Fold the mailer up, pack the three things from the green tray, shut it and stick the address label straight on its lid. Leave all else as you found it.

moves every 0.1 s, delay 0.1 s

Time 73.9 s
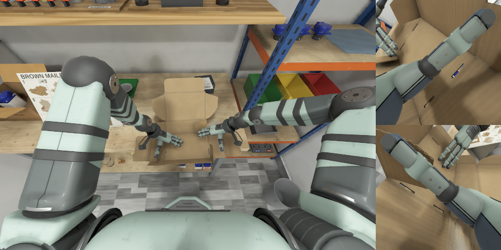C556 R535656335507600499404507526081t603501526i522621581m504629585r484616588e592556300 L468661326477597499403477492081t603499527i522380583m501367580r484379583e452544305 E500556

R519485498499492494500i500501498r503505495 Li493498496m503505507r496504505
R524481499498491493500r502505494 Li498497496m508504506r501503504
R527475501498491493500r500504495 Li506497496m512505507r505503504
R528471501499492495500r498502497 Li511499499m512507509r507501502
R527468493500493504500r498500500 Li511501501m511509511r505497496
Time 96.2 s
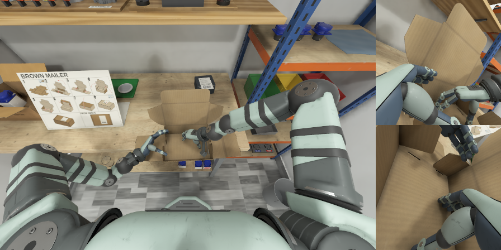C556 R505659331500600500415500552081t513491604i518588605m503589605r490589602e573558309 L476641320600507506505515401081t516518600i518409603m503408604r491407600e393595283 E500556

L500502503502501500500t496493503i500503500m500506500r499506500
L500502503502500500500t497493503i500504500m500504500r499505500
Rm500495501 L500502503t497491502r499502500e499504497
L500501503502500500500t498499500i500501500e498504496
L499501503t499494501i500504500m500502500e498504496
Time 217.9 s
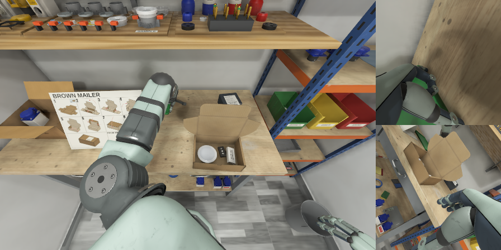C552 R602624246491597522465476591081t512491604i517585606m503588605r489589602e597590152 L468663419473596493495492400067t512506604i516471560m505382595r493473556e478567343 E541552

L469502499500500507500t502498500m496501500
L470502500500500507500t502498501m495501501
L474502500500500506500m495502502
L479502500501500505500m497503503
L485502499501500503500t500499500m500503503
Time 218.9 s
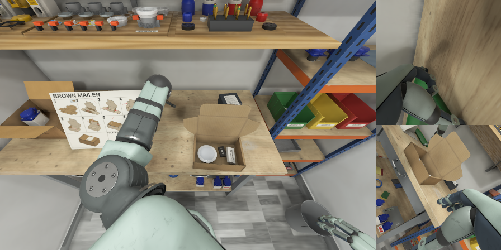C552 R602624246491597522465476591081t512491604i517585606m503588605r489589602e597590152 L450663419458591493496491400069t513507603i516471560m505381595r493473556e474570344 E541552

Lt501497501m501498498
Lt501496501i501500510m496519509r499499513
L503497499500500499500t501492500i501483536m495534513r497472542
L507492498500500498500t501489501i501462543m497535512r497459543
L513486491501500496500t500489500m500525506
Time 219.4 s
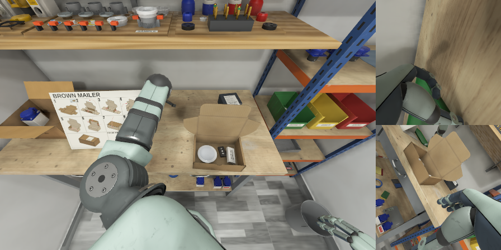C552 R602624246491597522465476591081t512491604i517585606m503588605r489589602e598590152 L451661419459591493496491400057t513501604i517465586m502399601r491462587e475569343 E541552

L520479484502501493500t500489500m501514502
L525474474503502490500t500496500m500509500
L527474465503502487500t500496500i500498500m500509500
L526476461503505486500m500510500
L522479460502509487500m500511500
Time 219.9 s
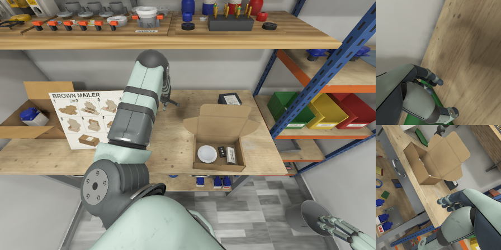C552 R602624246491597522465476591081t512491604i517585606m503588605r489589602e597590152 L463650406475597499492497400050t513490605i518433606m503424605r489432602e475549339 E541552

L515483458500515489500t500493499i500504499m500501500
L508486456498521490500t500499500i500500499m500501500
L504488456497525491500i500499500m500502500
L503489456496527492500m500504500
L501491457497528494500
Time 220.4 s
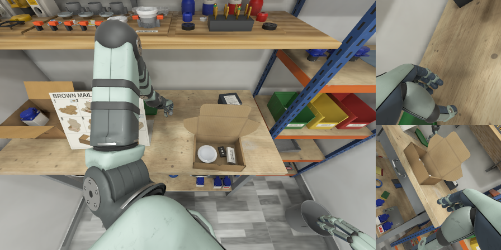C552 R602624246491597522465476591081t512491604i517585606m503588605r489589602e598590152 L471641383495600503457500410043t513488604i518434605m503431605r489432602e462532330 E541552

L498493458498528496500
L494495458499528498500
L492497458500528499500
L493498459500528500500
L496497461500528500500
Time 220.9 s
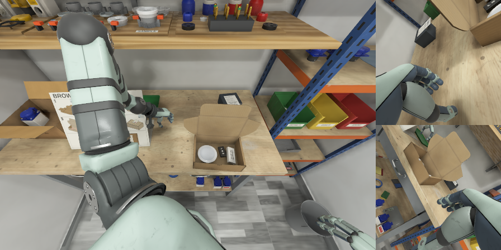C552 R602624246491597522465476591081t512491604i517585606m503588605r489589602e598589152 L469639360500600501417501444043t513488605i518433605m503433605r489432602e449528326 E541552

L504498462500528500500
L512499463500528500500
L518499463500528500500
L521500464500527500500
L527499467500523502500
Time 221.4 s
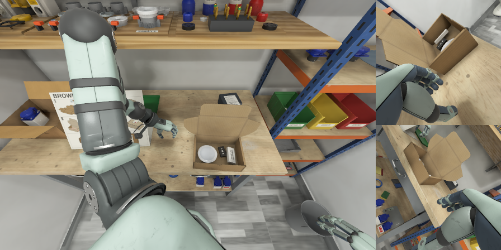C552 R602624246491597522465476591081t512491604i517585606m503588605r489589602e598589152 L476638339500600500400500495043t513488605i518433605m503433605r489432602e452526325 E541552

L534497471500518504500
L545495476501510506500
L554494481501503508500
L556494483500498508500
L552494485499495506500
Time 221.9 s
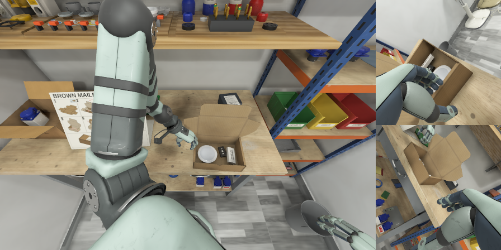C552 R602624246491597522465476591081t512491604i517585606m503588605r489589602e598589152 L500636326490599501402490517043t513488605i518433605m503433605r489432602e474521320 E541552

L542495488496488501500
L531497490492481496500
L525498492490477493500
L524499494490475492500
L525499493490475491500
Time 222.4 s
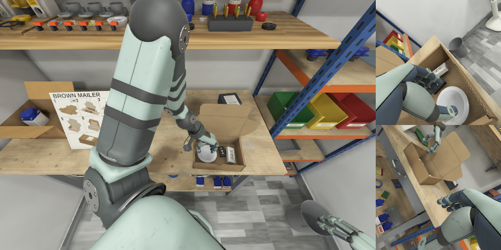C552 R602624246491597522465476591081t512491604i517585606m503588605r489589602e598590152 L521634320495599487401493487043t513488605i518433605m503433605r489432602e489520313 E541552

L525499492490475491500
L525499491490475492500
L524499491490475492500
L523499492490475492500
L522500492490477493500
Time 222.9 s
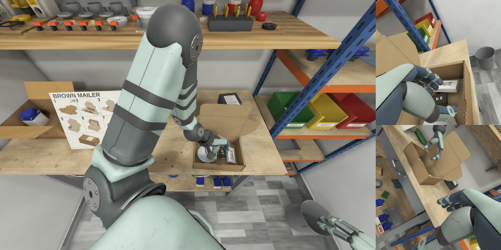C552 R602624246491597522465476591081t512491604i517585606m503588605r489589602e597590152 L535634316518595473415501447043t513488605i518433605m503433605r489432602e494523313 E541552

L517499494492482494500
L511499496495487495500
L505500497497493497500
hold
hold
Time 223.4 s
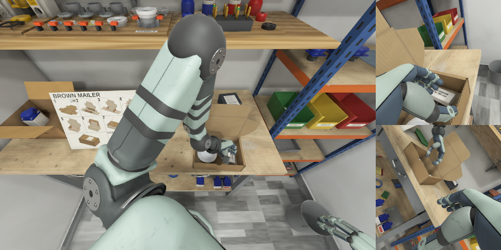C552 R602624246491597522465476591081t512491604i517585606m503588605r489589602e597590153 L544634313536588470435500424043t513488605i518433605m503433605r489432602e502524308 E541552

L498499501500500500500
hold
B500499502
B500495511
B500490524
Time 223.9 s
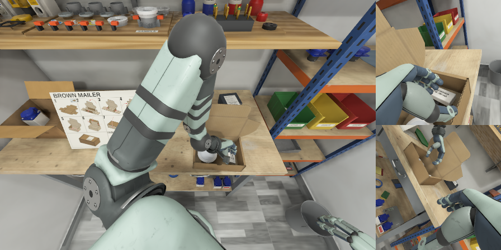C552 R602624246491597522465476591081t512491604i517585606m503588605r489589602e597590152 L544634313536588470435500424043t513488605i518433605m503433605r489432602e503524307 E541552

B500484537
L500500499 B501479547
B501475557
B501472564
B502469570
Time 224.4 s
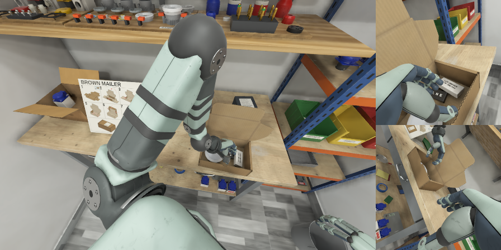C552 R602624246491597522465476591081t512491604i517585606m503588605r489589602e595590151 L544634313536588470435500424043t513488605i518433605m503433605r489432602e504524308 E541552

B502468573
B502468573
B502469572
B502471569
B501474561
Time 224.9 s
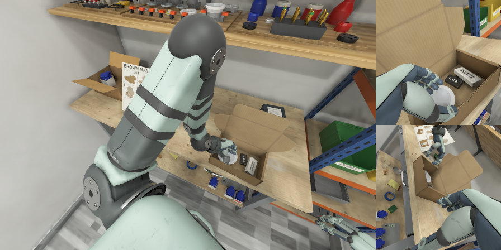C552 R602624246491597522465476591081t512491604i517585606m503588605r489589602e594589151 L544634313536588470435500424043t513488605i518433605m503433605r489432602e504524308 E541552

B501477553
B501481543
B501487530
B500493518
hold
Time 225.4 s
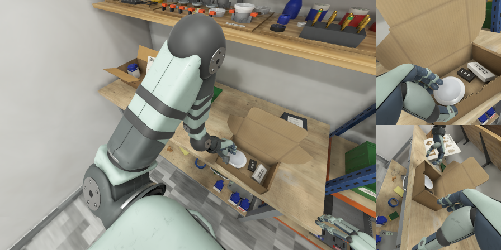C552 R602624247491597522465476590081t512491604i517585606m503588605r489589602e596589152 L544634313536588470435500424043t513488605i518433605m503433605r489432602e502524308 E541552

hold
hold
hold
hold
hold
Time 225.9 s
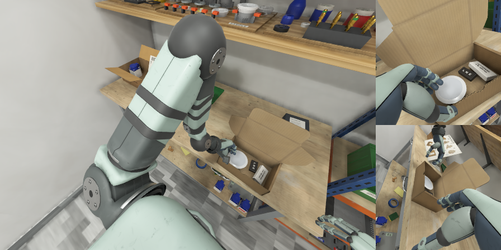C552 R602624246491597522465476591081t512491604i517585606m503588605r489589602e598590152 L544634313536588470435500424043t513488605i518433605m503433605r489432602e503524307 E541552

hold
hold
hold
E489501
E462504
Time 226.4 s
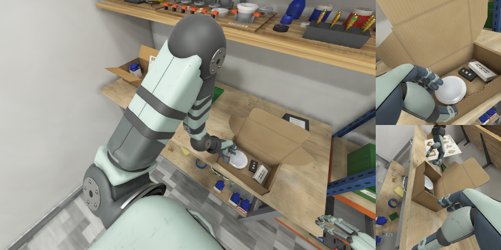C552 R602624246491597522465476590081t512491604i517585606m503588605r489589602e598590152 L544634313536588470435500424043t513488605i518433605m503433605r489432602e503524307 E541552

E429508
E400511
E384513
E387512
E407510
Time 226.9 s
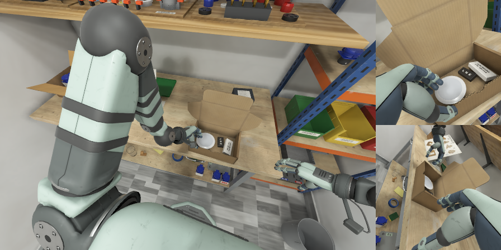C555 R586623290482597516429476566081t512491604i517585606m503588605r489589602e623589203 L505633324546588489475500403043t513488605i518433605m503433605r489432602e470523301 E515554

E441506
hold
hold
hold
hold
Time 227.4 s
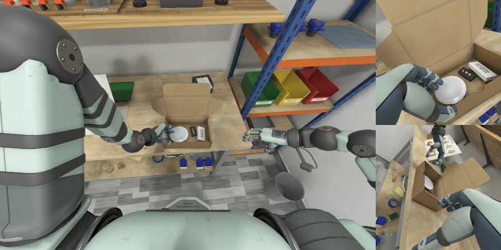C557 R568623311479597511414476545081t512491604i517585606m503588605r489589602e626588237 L480632323547588501502500400043t513488605i518433605m503433605r489432602e453523291 E500556

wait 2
R496496502498502503500t500501501i500501500m500499500r500499500 L498502499
R492493507495505507500t500505501i500498500m500495500r500496500 L498505498
R487489513491508512500t500508501i500494500m500492500r500493500e503482510 L498507498
R482485517488511517500t500510500i500491499m500490500r500490500e503479512 L499508499
R480484519487513519500t500510500i500491499m500489500r500489500 L500508499
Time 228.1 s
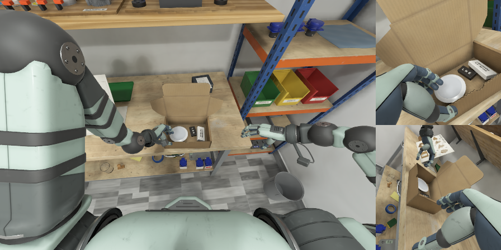C557 R564620314469595505420471553074t512496605i517581606m503584605r489585602e627584240 L480634322547588501502500400043t513488605i518433605m503433605r489432602e452525293 E500556

R480483519486513519500t500510500i500491500m500489500r500489500 L501506499
R480483518486513519500t500505500i500496500m500495500r500496500 L502505498
R479483518487514520500t500505500i500496500m500495500r500496500 L502505498
R479483519487514520500t500505500i500497500m500499500r500497500 L502506499
R480484519486513519500t500500499i500499500m500499500r500499500 L502506499
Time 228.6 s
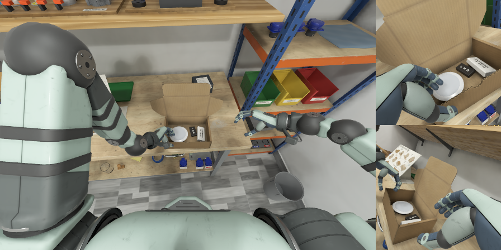C557 R553611325437577494449465578050t512508605i517570605m503571605r490572602e627573247 L481638322547588501502500400043t513488605i518433605m503433605r489432602e453529296 E500556

R479484518486513520500t500501500i500499500m500499500r500498500 L502506499
R479483518487514520500 L502506499
R479483518487514519500 L502505499
R479483519487513519500 L502505499500500500500
R479484524489511516500 L502505498
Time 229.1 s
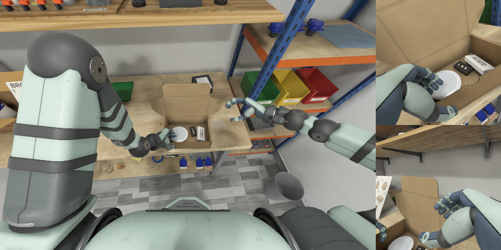C557 R542601336412548496482475595046t513510605i517568605m503569605r490569602e624564257 L483642322547588501502500400043t513488605i518433605m503433605r489432602e455532298 E500556

R479485530491508512500 L502505499
R479486538495505507500 L502506499
R478487543 L501506499
R475492532 L501505499
R473499517 L502505499
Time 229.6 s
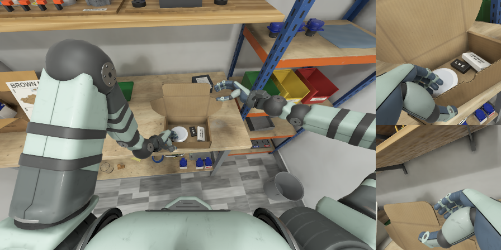C557 R530593355405531502498487599046t513510605i517568605m503569605r490569602e614556277 L485645322547588501502500400043t513488605i518433605m503433605r489432602e457535299 E500556

R473504506 L503505498
R474506500 L503505498
R480506498 L501504498
R486504499 L500502499
R493501499
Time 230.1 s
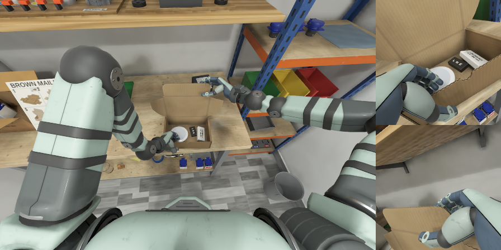C557 R517595360405531502498486599046t513510605i517568605m503569605r490569602e605555288 L487648322547588501502500400043t513488605i518433605m503433605r489432602e459538301 E500556

hold
R499500498
hold
Rt500501500i501498500m500498500r500498500 L499500499t500498500i500502500m500502500r500502500
R499499499t500505500i501495500m500495500r500495500 Lt500495500i500505500m500505500r500505500
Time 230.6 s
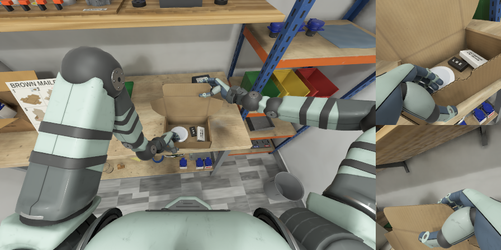C557 R515595360405531502498486599046t513510605i517568605m503569605r490569602e604555289 L487648322547588501502500400043t513488605i518433605m503433605r489432602e459538301 E500556

Ri500495500m500495500r500495500 Li500505500r500505500
Rt500504500i500495500m500495500r500495500 Lt500495500i500505500m500505500r500505500
Rt500504500i500495500m500495500r500495500 Lt500496500i500505500m500505500r500505500
Rt500504500i500495500m500495500r500494500 Lt500496500i500505500m500505500r500505500
Rt500504500i500495500m500495500r500494500 Lt500496500i500505500m500505500r500505500
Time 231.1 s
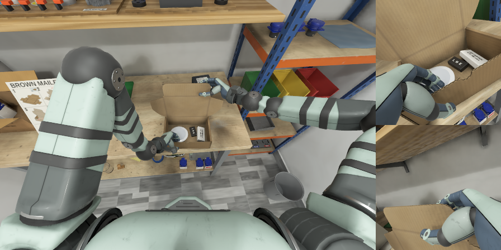C557 R515595360405531502498486599034t513516605i518561605m503562605r490562602e604555289 L487648322547588501502500400030t513482605i518440605m503439605r489439602e459538301 E500556

Rt500505500i500495500m500495500r500494500 Lt500496500i500505500m500505500r500505500
Rt500505500i500495500m500495500r500494500 Lt500495500i500505500m500505500r500505500
Rt500505500i500495500m500495500r500494500 Lt500495500i500505500m500505500r500506500
Rt500505500i500495500m500495500r500494500 Lt499495500i500505500m500505500r500506500
Rt500505500i500495500m500495500r500494500 Lt499495500i500505500m500505500r500506500
